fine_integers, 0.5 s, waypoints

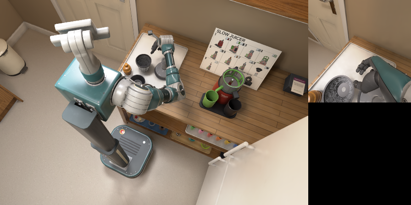R 579 17 951, -32 37 -87, 95 16 -27, 24, tips 15 27 125, 24 66 125, 6 67 126, -10 40 66, -22 39 60. Base. Camera -212 -374 2151, 35 17 -92, 43 -90 0
57889,1715,95109,-17606,-19579,-940,2387,1522,2738,12456,2359,6598,12500,636,6652,12559,-978,4032,6609,-2161,3877,5982,0,0,0

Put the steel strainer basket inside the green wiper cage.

57179,4555,94043,-17461,-19628,-834,2442,1533,2706,12463,2360,6603,12499,635,6670,12565,-983,4031,6615,-2132,3879,5922,0,-3,-5
